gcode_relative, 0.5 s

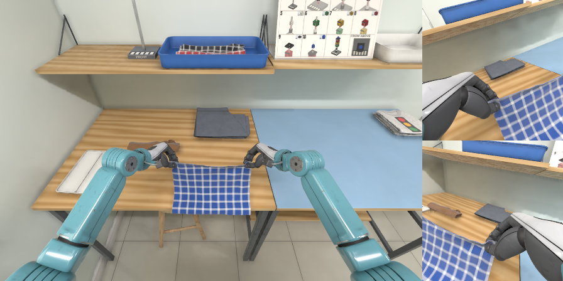R 565 -131 935, 8 52 -85, 99 1 10, 0, tips 16 41 122, 20 54 124, 4 53 123. L 564 133 935, 10 -43 -90, -99 0 -11, 0, tips 15 -43 123, 21 -54 125, 4 -53 124. Base. Head 0 43. Camera 123 0 1462, 73 0 -68, 0 -100 0

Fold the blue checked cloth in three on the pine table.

T1 G91 G1 X17.2 Y0.4 Z-21.3 A0.0 B0.5 C0.1 S0.0
T2 G91 G1 X16.2 Y-0.2 Z-20.7
